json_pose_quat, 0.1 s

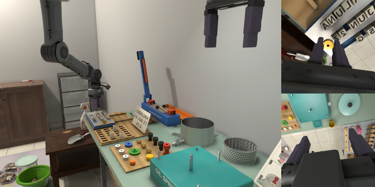R 340 -412 460, 0 0 -100, 0 -100 0, 94. L 246 505 80, 0 -1 -100, -80 -61 0, 24. Base. Camera -26 -740 455, 41 88 -23, 90 -43 -2
{"right": {"position": [0.340, -0.412, 0.460], "rotation": [0.000, -1.000, 0.000, 0.000], "gripper": 0.094}, "left": {"position": [0.246, 0.505, 0.080], "rotation": [0.003, 0.896, -0.444, 0.002], "gripper": 0.024}, "base": [0.000, 0.000, 0.000]}

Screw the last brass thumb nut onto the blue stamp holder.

{"right": {"position": [0.339, -0.412, 0.460]}, "left": {"position": [0.239, 0.527, 0.073], "rotation": [-0.002, 0.923, -0.385, 0.003], "gripper": 0.016}}
